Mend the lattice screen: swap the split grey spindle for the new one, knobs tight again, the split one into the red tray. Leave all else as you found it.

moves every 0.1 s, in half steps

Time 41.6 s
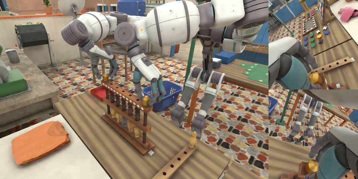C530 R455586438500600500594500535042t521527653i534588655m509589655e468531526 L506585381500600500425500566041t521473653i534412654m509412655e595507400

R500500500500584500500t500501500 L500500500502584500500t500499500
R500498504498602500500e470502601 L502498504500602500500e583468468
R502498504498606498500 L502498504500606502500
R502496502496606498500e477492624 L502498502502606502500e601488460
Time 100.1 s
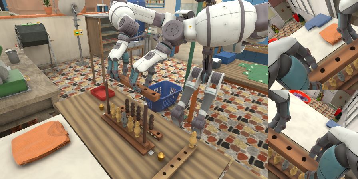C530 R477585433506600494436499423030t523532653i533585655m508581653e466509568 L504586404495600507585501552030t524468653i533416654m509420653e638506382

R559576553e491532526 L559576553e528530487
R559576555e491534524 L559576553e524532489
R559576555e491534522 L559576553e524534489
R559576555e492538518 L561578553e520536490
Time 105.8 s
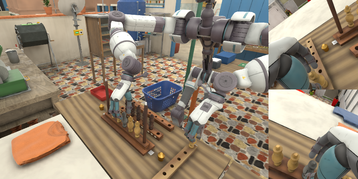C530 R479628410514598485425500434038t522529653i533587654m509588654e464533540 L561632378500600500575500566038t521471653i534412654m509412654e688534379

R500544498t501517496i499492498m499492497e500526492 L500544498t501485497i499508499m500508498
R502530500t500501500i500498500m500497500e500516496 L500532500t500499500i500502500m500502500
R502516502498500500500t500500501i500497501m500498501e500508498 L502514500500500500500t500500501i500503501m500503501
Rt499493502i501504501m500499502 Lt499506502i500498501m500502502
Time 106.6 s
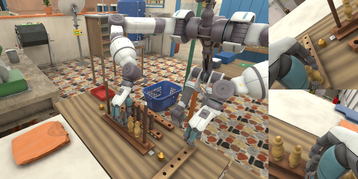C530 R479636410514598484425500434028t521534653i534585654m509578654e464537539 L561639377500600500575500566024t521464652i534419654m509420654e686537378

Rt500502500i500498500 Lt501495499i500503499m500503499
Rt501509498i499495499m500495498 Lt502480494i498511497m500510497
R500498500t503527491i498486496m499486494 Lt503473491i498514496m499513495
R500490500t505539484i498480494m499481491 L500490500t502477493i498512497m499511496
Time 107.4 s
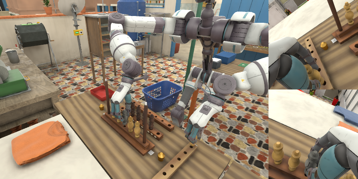C530 R479629410514598484425500434018t522540652i534583655m508573653e464534541 L561632377500600500575500566022t522463653i534419654m508422654e689535379

R500418500t500512496i498492498m501497499e502448514 L500408500t501484495m500507497e518460508
R500412500t500507498i499494498m500499500e504448512 L500404500t501485496i498509498e518462510
R500424502t499504499i499496499m501501500 L500414502t501484495i498509497e516466510
R500440498t499503499i499495498 L498436500t501486496i499508498m500506498
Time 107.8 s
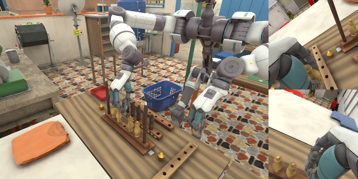C530 R479611410514598483425499434020t522539652i534584655m509574653e464524544 L561612377499600500575501566022t522463653i534419655m508422654e693526381

R500468500t500506499i499493499 L500462500t501487497
R498480498t501509497i498492498m500498499e504480498 L498480496t501488497i499507498m500505498
Rt502514496i498491498m499496499e500492498 Le496494500
Rt501513496
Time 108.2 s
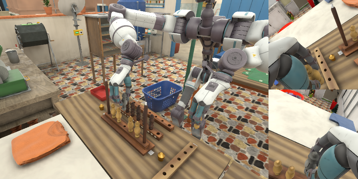C530 R479606410514598484425499434020t521539652i534583654m509575653e465521545 L561606377500600500575501566022t522463653i534419654m508422654e693523382

Rt502515496m500495499
Ri499490498
Lt500488497
R504500504t501513496
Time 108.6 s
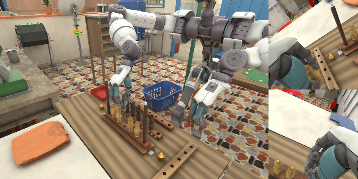C530 R479607410514598484425500434019t521539652i534583655m509574654e465522545 L561607377500600500575500566022t521463653i534419654m508422654e693524381

R514500510502500502500t501511497i499492498m500497499
R529500525t501509498i499493498m500498499 L496500504
R547498541504500504500t501508498i499494498e500484516 L488500512
R561498557506500506500t501507499m500499500e502480514 L473498525
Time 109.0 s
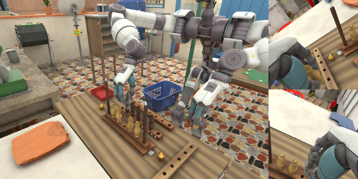C530 R485607415512598485425499434020t521538653i534583654m509574654e464521547 L560607378500600500575500566022t521463653i534419654m508422654e692524381

R568498570508500506500e502482516 L455496539
R552502575510500506500t501508498e499486524 L437498553500500502500
R520502576510498508500t501507498i499495499e497490538 L425498562
R484502578512498508500t501506498i499496499m500500499e495492556 L418496568502500502500t501486496i499508498
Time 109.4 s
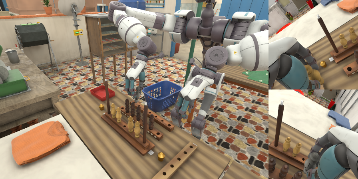C530 R496607431506599491425499434020t521538653i534583654m509575654e464518553 L548607389499600500575501566022t521463653i534419654m508422654e677521378

R452500581514498508500t501505499e496492568 L414496570
R434502583514498510500i499495499e496494580 L416498570500500502500t501484496i498509498m500506498
R428500582512498510500t501508498i499493499m500498500e500494584 L418496570500500504500t501487496i498508498
R430502582514498510500t502511497i499492498m500497500e502498580 L418496570t501485496i498509498
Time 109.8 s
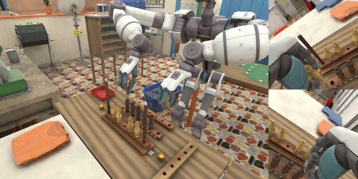C530 R483607449499600500426499433021t521538653i534583655m509575654e464517570 L530606404497600501575501566022t521463653i534419655m508422654e655518377

R430502582514500512500 L418496568t502483495i499510497m500507497
R430500580518500516500e500528576 L416496568500500502500e394494514
R430502578522498519500t501508498i499494499m500499500 L418498568502500504500t501485496i499509497m500506498e400500518
R432504576525496523500t501507499 L419498556t501487497i498508498e405498522
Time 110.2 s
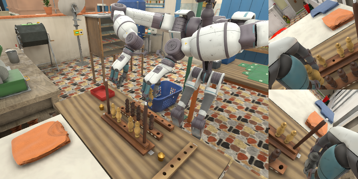C530 R468608467488599512427500432020t521538653i534583654m509574654e464521586 L513605420496600502575502566022t521463653i534420654m508422654e632517381

R434504577527496527500t501506499i499495499e503526542 L419498536t501489497i498507498m501504499
R436502575527496529500t501505499m500500499 L420500502500500502500
R436506577527498529500t501504499i499496499m500501500e503534538 L421504466t501486496i499508498m500505498
R436510573529498531500t501503499i499497499e501532534 L423504444t501487497
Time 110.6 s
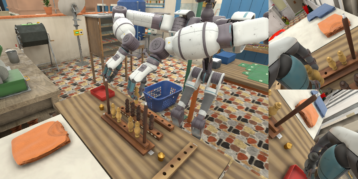C530 R454608485469590531428500430021t521538653i534583655m509575654e466526595 L495605421496600502575502566023t521463653i534419654m509421654e616519385

R436526573529496531500t501502499 L429506438t501486496m500506498
R440546567527496529500e500540520 L443518445t502484495i498510497m500507497
R451572559523498525500t501505499i499496499m500499500e498546508 L463538461t502483495e476528505
R463584543518498520500t502509498i499494499m500497499e496550498 L480558480e482532502
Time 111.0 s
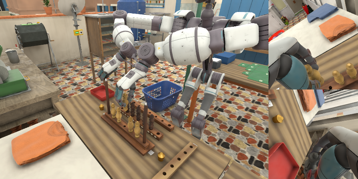C530 R441617501453574547430500429022t521537653i534583654m509575654e466535600 L483611411496600503575501566022t521463653i534419654m509422654e609524387

R471582529514498516500t502513497i499493498m500495498e496548492 L492564490t502482495i498511497m500508497e486532500
R481572522510498510500m500496498 L502578498t502481495e490546498
R490546512506498506500t501510497m500497499 L502574498t501484496i499510497m500507498e492546498
R496524506504500504500t501509498m500498500 L502562500t501488497i499508498m500505499e492536500
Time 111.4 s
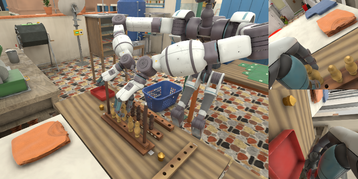C530 R436631506446566552431500428020t521538653i534583654m509574654e465542599 L481625410495600502575502566022t521463653i534419654m509422654e607532387

R500510502502500502500i499493499 L502542500
L502524500t501489497i498507498m500504498
Rt501508498i499495499m500499499
Rt501506499 Lt501490497i499507498
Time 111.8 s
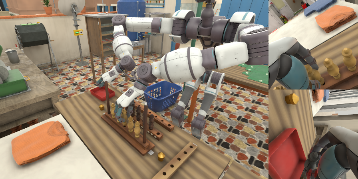C530 R435632506446565553431500428020t521538653i534583655m509574655e465543598 L482631410495600502575502566023t521463653i533419654m509421654e606536387

Rt501504499i499496499m500501500
Rt501503499i499497499 Lt501488497
R498506500t501503499 L500504498t501486497i498508498m500505499
R496514500i500496499 L498512494504500500500t502485496m500506498
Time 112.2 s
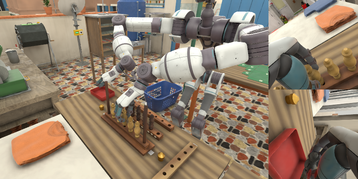C530 R435633507446565553431500428022t521537653i533583655m509575654e465543598 L482631410495600502575502566023t521463653i534419654m509421654e606536387

R492530500t501507499i500495499m500499500e500522500 L498518494i498509498
R488546502t501510498i499493499m500497499e500534500 L498518496t501486497
R486552504t501511498e500532500 L500516500t501487497i499508498m500505498
R490544502498498500500t501509498e500522496 L500520500
